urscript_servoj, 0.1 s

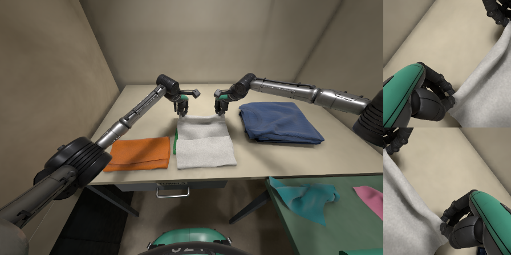R joints 92 42 -100 79 77 -48 25, 619 -179 921, -9 -3 -100, 94 33 -9, 0, tips 17 47 121, 21 61 126, 4 55 124, -13 52 122, -28 54 109. L joints 61 10 -49 68 35 -74 20, 623 12 921, -9 3 -100, -93 35 9, 0, tips 18 -45 122, 23 -59 127, 4 -53 123, -12 -50 122, -27 -52 109. Torso joints 288. Base. Head -3 41. Camera 119 -4 1344, 70 -4 -72, -5 -100 0
servoj([1.6084, 0.7308, -1.7504, 1.3863, 1.3512, -0.8404, 0.4309]) # right
rq_move(255) # right
set_thumb([0.017, 0.047, 0.121]) # right
set_index([0.021, 0.061, 0.126]) # right
set_middle([0.004, 0.055, 0.124]) # right
set_ring([-0.013, 0.052, 0.122]) # right
set_little([-0.028, 0.054, 0.109]) # right
servoj([1.0674, 0.1719, -0.8482, 1.1942, 0.6080, -1.2975, 0.3432]) # left
rq_move(255) # left
set_thumb([0.018, -0.045, 0.122]) # left
set_index([0.023, -0.059, 0.127]) # left
set_middle([0.004, -0.053, 0.123]) # left
set_ring([-0.012, -0.050, 0.122]) # left
set_little([-0.027, -0.052, 0.109]) # left
set_torso([0.288])
set_base([0.000, 0.000, 0.0000])
set_head([-0.0515, 0.7198])

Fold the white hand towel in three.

servoj([1.6272, 0.7734, -1.7511, 1.4635, 1.3132, -0.8482, 0.4768]) # right
rq_move(254) # right
set_thumb([0.018, 0.067, 0.110]) # right
set_index([0.020, 0.040, 0.118]) # right
set_middle([0.005, 0.049, 0.121]) # right
set_little([-0.028, 0.055, 0.109]) # right
servoj([1.0442, 0.2052, -0.8417, 1.2883, 0.6000, -1.3248, 0.3746]) # left
set_thumb([0.019, -0.068, 0.109]) # left
set_index([0.020, -0.037, 0.117]) # left
set_middle([0.004, -0.048, 0.121]) # left
